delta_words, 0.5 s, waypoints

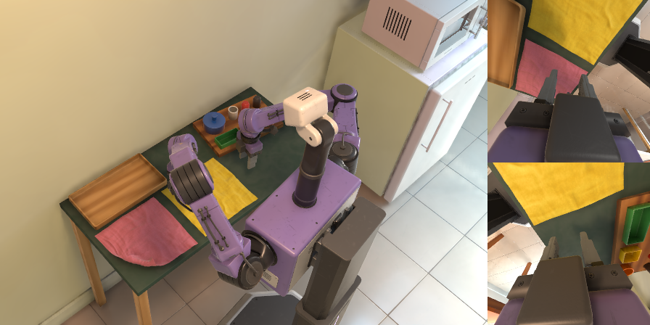R 115 1558 1275, 0 100 1, -53 -1 85, 44. L -97 1495 1086, 0 100 0, 88 0 -48, 44. Base. Camera 1672, 5 78 63, 100 -7 0

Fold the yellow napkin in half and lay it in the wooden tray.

R right 12 down 42 near 22 tipnear 1 ccw 6 L right 55 down 104 away 31 cw 23 B500500500
